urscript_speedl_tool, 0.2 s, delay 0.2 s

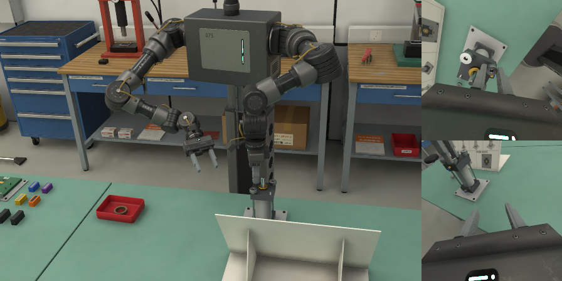R -68 891 1480, 31 50 -81, -93 0 -36, 58. L 100 848 1322, 0 100 0, 0 0 100, 23. Camera 1018, -3 47 88, 100 6 0

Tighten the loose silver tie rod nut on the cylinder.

speedl(in_tool([0.000, 0.000, 0.000, 0.00, 0.00, 0.00]), a=5) # right
rq_move(121) # right
speedl(in_tool([-0.005, 0.002, 0.000, 0.01, 0.01, 2.12]), a=5) # left
rq_move(255) # left
